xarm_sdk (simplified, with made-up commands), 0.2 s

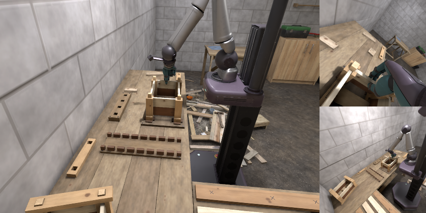R 375 -65 132, -2 0 -100, -1 -100 0, 5, tips 15 36 124, 24 56 126, 6 56 125, -10 42 56, -22 42 51. Base. Camera 326 1038 606, 7 -86 -51, -100 -9 3
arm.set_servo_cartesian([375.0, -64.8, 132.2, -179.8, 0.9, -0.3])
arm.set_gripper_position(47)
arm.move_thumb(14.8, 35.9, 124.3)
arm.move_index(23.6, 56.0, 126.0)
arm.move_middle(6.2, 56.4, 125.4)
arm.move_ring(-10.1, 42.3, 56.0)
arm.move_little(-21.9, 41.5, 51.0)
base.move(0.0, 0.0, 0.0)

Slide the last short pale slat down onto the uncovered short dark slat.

arm.set_servo_cartesian([374.6, -64.9, 131.7, -179.8, 0.9, -0.4])
arm.set_gripper_position(0)
arm.move_thumb(14.8, 38.9, 123.2)
arm.move_index(23.6, 54.0, 125.0)
arm.move_middle(6.2, 54.4, 124.4)
arm.move_ring(-10.1, 43.3, 56.0)
arm.move_little(-21.4, 41.7, 51.8)
base.move(0.0, -0.1, 0.0)
